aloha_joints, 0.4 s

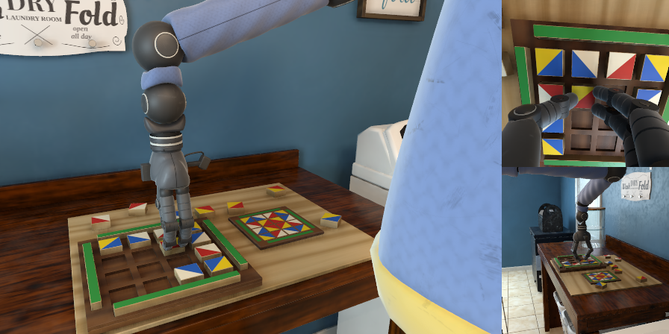R joints 88 20 -110 102 -70 -6 6, 686 -5 961, -1 0 -100, -97 26 1, 21, tips 0 -23 176, 15 21 178, -15 21 178. Torso joints 896. Base. Camera 76 325 1310, 72 -63 -29, -66 -75 1
[1.542, 0.353, -1.928, 1.784, -1.216, -0.101, 0.110, 0.14, 0.000, -0.023, 0.176, 0.015, 0.021, 0.178, -0.015, 0.021, 0.178, 0.896, 0.000, 0.000, 0.000]

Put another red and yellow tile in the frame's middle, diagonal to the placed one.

[1.559, 0.373, -1.920, 1.790, -1.227, -0.084, 0.097, 0.19, 0.000, -0.026, 0.177, 0.015, 0.025, 0.178, -0.015, 0.023, 0.178, 0.896, 0.000, 0.000, 0.000]
